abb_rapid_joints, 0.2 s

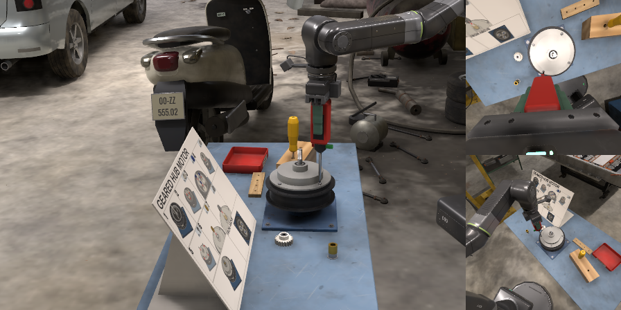R joints -4 26 65 0 88 42, 569 -28 268, 0 0 -100, -61 -79 0, 42. Torso joints 412. Base. Camera 1152 1338 806, -24 -89 -38, -96 27 -4
MoveAbsJ [-4.1,26.4,65.0,0.0,88.4,41.6], vmax, fine, tool0;
g_MoveTo 41.8;
Set_torso [411.7];
Set_base [0.0,0.0,0.0];

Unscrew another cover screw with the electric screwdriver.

MoveAbsJ [-4.2,26.7,65.8,0.0,87.5,41.6], vmax, fine, tool0;
g_MoveTo 31.8;
Set_base [-0.2,0.1,0.0];
